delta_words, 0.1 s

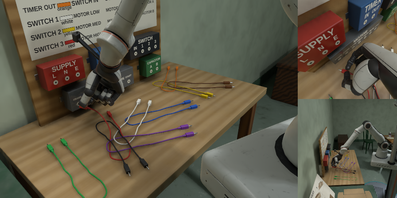R -235 427 741, -56 79 -24, 17 40 90, 0, tips 23 52 155, 28 79 157, 9 64 89, -15 61 80, -31 59 72. Base. Camera 497, -2 48 88, 100 4 0

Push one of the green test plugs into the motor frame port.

R left 2 down 2 near 15 tipaway 2 ccw 5 tipleft 3t505522488i503481488m500499500r500500500l501500500 B500500500
